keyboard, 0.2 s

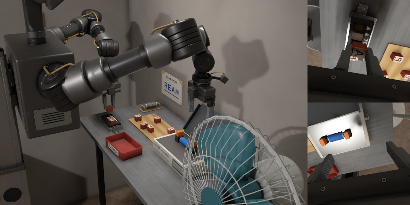R 170 571 1183, 0 100 0, 44 0 -90, 110. L -213 716 1575, 0 100 0, 88 0 47, 29. Camera 816, 0 40 91, 100 0 0

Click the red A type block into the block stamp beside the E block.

L> a5 f10 w1 x29
